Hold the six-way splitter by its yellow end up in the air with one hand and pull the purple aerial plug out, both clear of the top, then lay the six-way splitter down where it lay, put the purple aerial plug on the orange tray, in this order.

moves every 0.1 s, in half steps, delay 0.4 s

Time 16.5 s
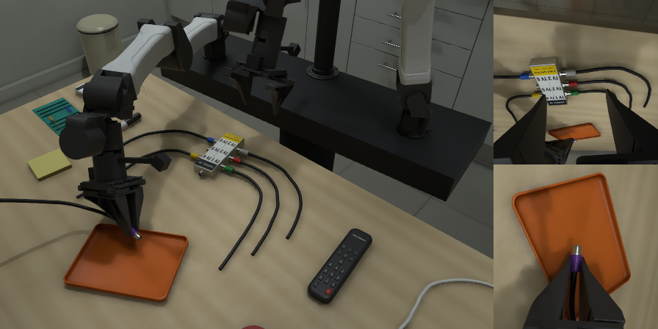C541 R451658379504585448442459429011 L509639456477592468586504449072

R495496492
hold
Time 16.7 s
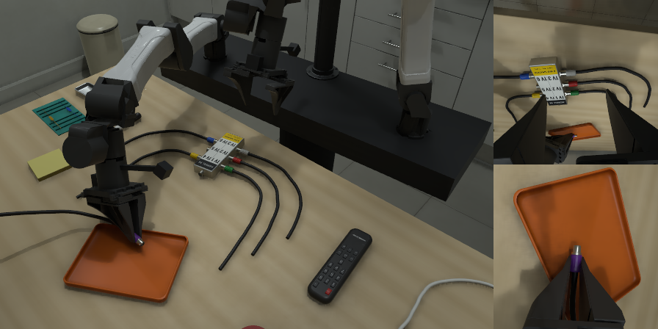C541 R451660378503584446443458430011 L509639456477592468586504449072

hold
hold
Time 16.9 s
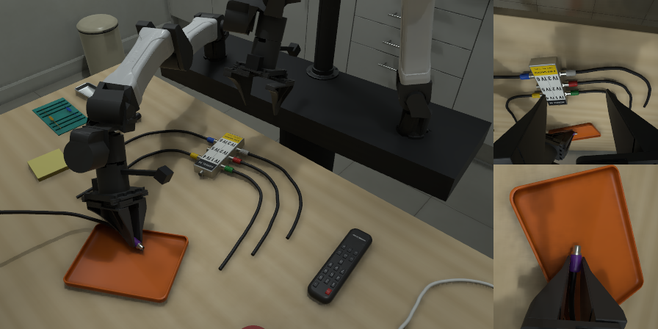C541 R451661377503584446442457430024 L509639455477592468586504449072

hold
hold
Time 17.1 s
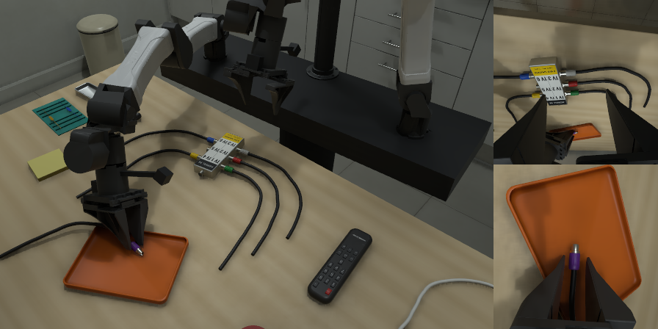C541 R450661376503583444443455431025 L509639455477592468586504449072

hold
hold
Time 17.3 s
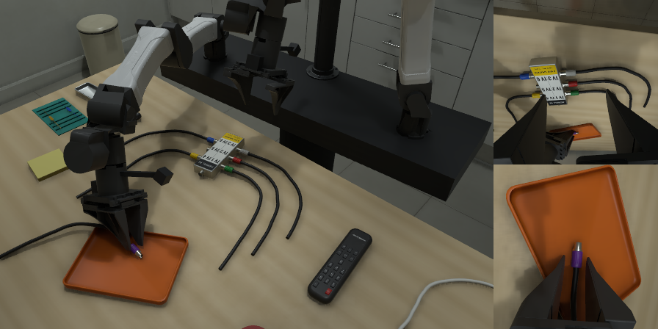C541 R450661376503583444443455431025 L509639455477592468586504449072

R498496500500502502504
R497482510
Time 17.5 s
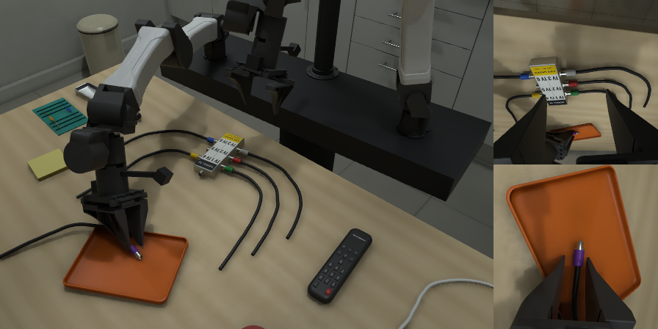C541 R450661376503583444443455431025 L509639455477592468586504449072

R496462524
R496428543
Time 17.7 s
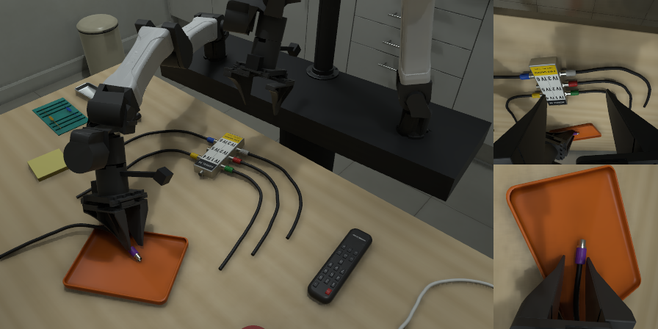C541 R450661376503583444443455431025 L509639455477592468586504449072

R496392549
R499376556
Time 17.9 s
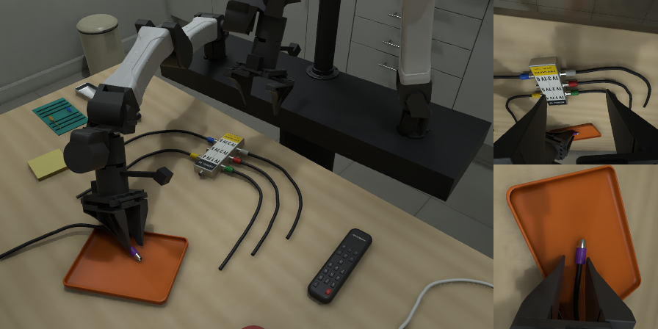C541 R450661376503583444443455431025 L509639455477592468586504449072

R503380564
R508394566
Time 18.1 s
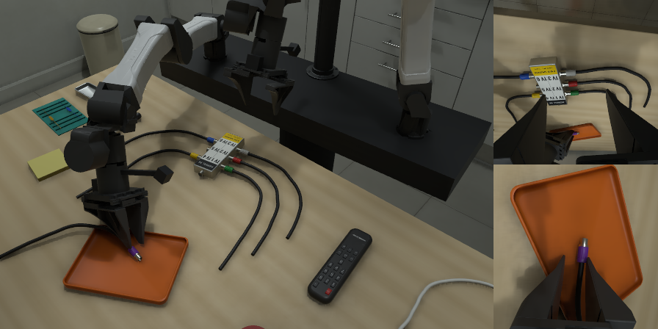C541 R451661380504585447442459430029 L509639455477592468586504449072

R509414557
R505444540
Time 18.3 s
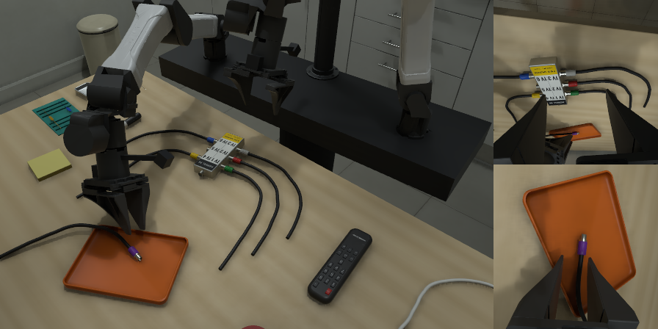C541 R451655383503585447442459430029 L509639455477592468586504449072

hold
hold
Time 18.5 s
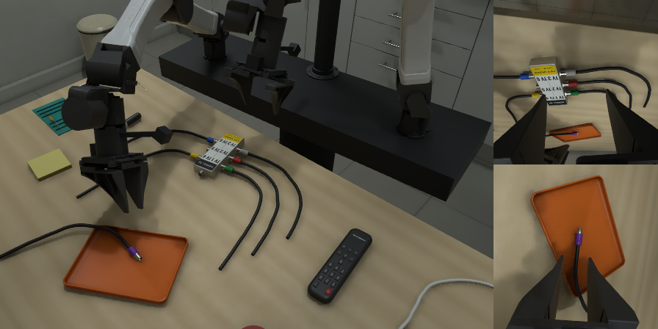C541 R451646388502584445442457431029 L509639455477592468586504449072

hold
hold
